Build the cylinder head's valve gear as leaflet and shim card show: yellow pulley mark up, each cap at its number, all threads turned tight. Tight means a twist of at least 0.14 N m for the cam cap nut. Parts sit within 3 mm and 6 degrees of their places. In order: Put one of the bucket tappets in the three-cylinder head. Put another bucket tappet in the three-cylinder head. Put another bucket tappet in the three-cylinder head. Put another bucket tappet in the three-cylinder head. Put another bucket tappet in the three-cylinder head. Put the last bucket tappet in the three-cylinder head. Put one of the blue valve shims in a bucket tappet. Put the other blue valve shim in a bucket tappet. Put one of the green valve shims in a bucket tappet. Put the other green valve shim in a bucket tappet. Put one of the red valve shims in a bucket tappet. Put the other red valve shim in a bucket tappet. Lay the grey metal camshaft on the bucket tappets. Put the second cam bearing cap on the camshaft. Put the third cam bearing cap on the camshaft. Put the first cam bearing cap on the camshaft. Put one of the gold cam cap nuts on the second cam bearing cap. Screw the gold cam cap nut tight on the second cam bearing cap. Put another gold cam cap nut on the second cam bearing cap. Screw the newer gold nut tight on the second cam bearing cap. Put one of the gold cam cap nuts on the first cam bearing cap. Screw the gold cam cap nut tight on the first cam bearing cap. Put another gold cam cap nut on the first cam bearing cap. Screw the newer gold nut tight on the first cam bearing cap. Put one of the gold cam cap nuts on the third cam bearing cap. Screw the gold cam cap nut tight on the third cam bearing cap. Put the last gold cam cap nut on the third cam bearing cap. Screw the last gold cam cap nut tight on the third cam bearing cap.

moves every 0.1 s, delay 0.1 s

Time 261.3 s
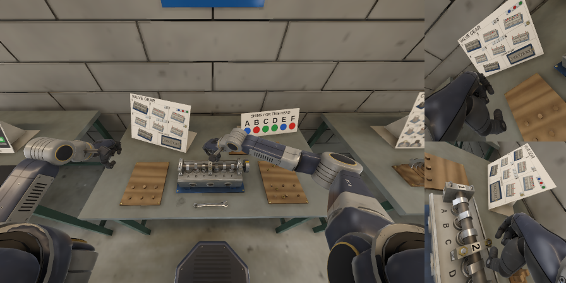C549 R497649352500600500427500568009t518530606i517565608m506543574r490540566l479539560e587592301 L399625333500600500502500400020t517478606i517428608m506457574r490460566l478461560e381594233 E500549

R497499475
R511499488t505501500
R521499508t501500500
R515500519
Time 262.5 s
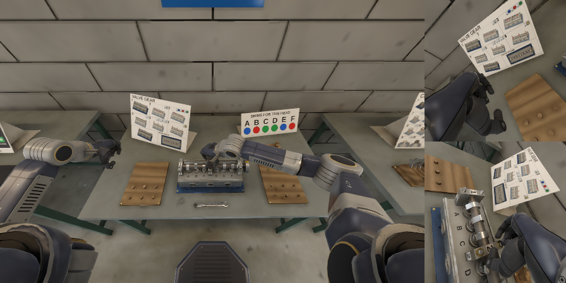C549 R497649346500600500427500568010t518529606i517565608m506543574r490540566l479539560e590592300 L399625333500600500502500400020t517478606i517428608m506457574r490460566l478461560e382594233 E500549

R505501525
R489500509e486496511
R480499490e487499508
R486499479e495503501
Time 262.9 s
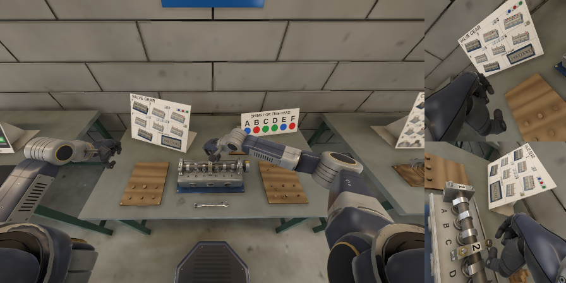C549 R497649352500600499427500568010t518529606i517565608m506543574r490540566l479539560e587591301 L399625333500600500502500400020t517478606i517428608m506457574r490460566l478461560e381594233 E500549

R497499474
R506499482
R506500493
hold
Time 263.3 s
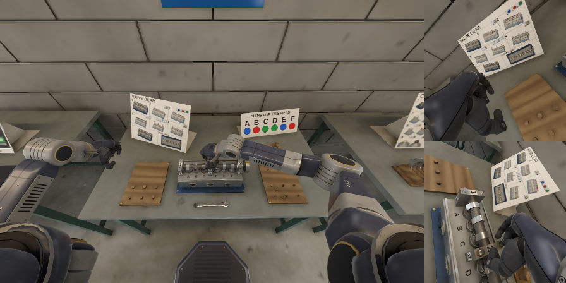C549 R496649345500600500427500568010t518529607i517565608m506543574r490540566l479539560e589592300 L399625333500600500502500400020t517478606i517428608m506457574r490460566l478461560e382594233 E500549

R502500500
hold
R506499504
R515499514
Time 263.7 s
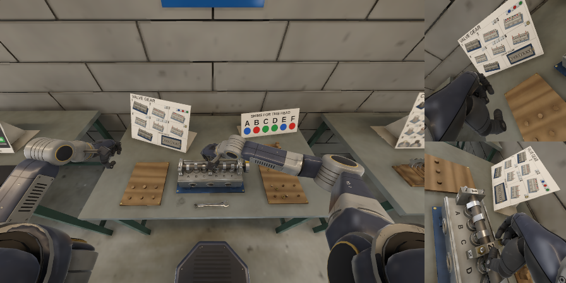C549 R496649345500600500427500568010t518529606i517565608m506543574r490540566l479539560e589592299 L399625333500600500502500400020t517478606i517428608m506457574r490460566l478461560e381594233 E500549

R513499519
R505500524
R488500508
R480499490e487500508
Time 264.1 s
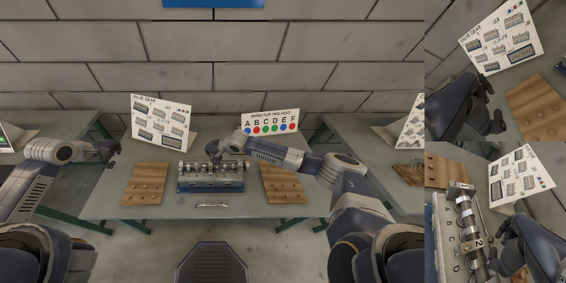C549 R499649352500600500427500568010t518529606i517565608m506543574r490540566l479539560e589591301 L399625333500600500502500400020t517478606i517428608m506457574r490460566l478461560e382594233 E500549

R486499479e496501502
R497499475
R512499489t503501499
R521500507
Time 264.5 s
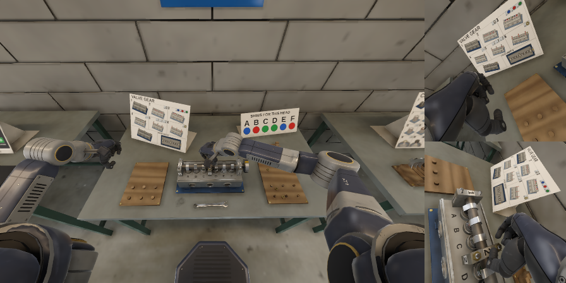C549 R495649346500600500427500568010t517529607i517565608m506543574r490540566l479539560e587591301 L399625333500600500502500400020t517478606i517428608m506457574r490460566l478461560e381594233 E500549

R516500518
R505501523
R487500509t499500500
R479499490e486500508
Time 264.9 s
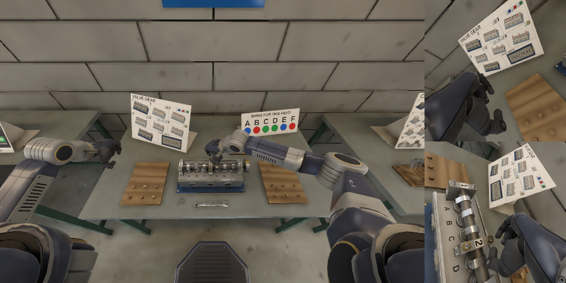C549 R499649352500600500427500568010t518529606i517565608m506543574r490540566l479539560e589591301 L399625333500600500502500400020t517478606i517428608m506457574r490460566l478461560e381594233 E500549

R486499479e496502501
R498499474t505501500e507504494
R512499488t505501500e513502491
R521499508t501500500e513496494
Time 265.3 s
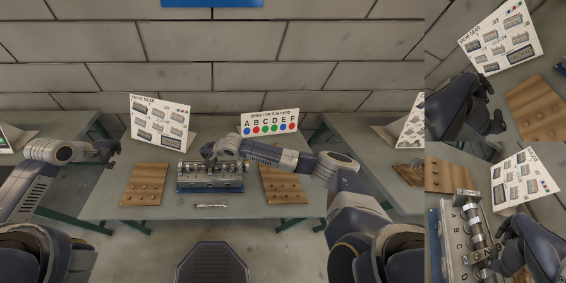C549 R495649346500600500427500568010t517529606i517565608m506543574r490540566l479539560e588591301 L399625333500600500502500400020t517478606i517428608m506457574r490460566l478461560e381594233 E500549

R515500519e503494501
R505500524e492494508
R488500508
R480499489
